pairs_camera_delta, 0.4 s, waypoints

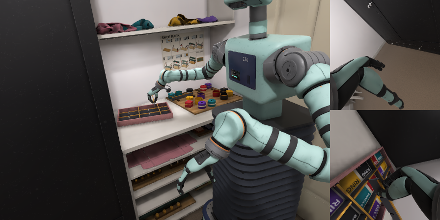R -76 -57 1347, 5 74 67, -99 14 -8, 0, tips 12 32 105, 17 45 105, 3 45 106. L 91 211 570, 9 91 40, 97 -18 19, 81, tips 13 10 103, 18 -89 104, 3 -90 105. Base. Camera 590, -9 -91 -40

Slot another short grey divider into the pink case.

R: position x=-30 y=+44 z=-20 rotation rx=-0.7 ry=-3.7 rz=-1.3 thumb thumb_x=+1 thumb_y=+11 thumb_z=-4 index index_x=+0 index_y=-6 index_z=-2 middle middle_x=+0 middle_y=-5 middle_z=-2 | L: rotation rx=+0.1 ry=+0.0 rz=+0.0 | base forward=+0 left=+0 turn_left=+0.0
